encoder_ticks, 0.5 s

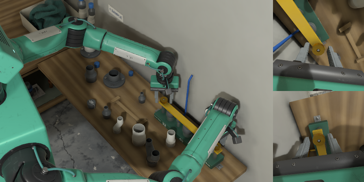R joints 60 10 -52 50 -132 91 110, 754 -132 864, 0 1 -100, -99 -17 -1, 48. L joints 72 26 -89 70 -103 78 -77, 695 165 864, 0 -1 -100, -85 53 -1, 48. Torso joints 706. Base. Camera 49 -854 2190, 31 61 -73, 89 -46 -1
2727,2161,1451,2622,543,3087,3298,48,2870,2346,1037,2846,877,2933,1171,48,706,0,0,2048

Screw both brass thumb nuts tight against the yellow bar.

2753,2175,1383,2617,607,3066,2851,8,2865,2345,1049,2841,874,2941,1630,8,705,0,0,2048
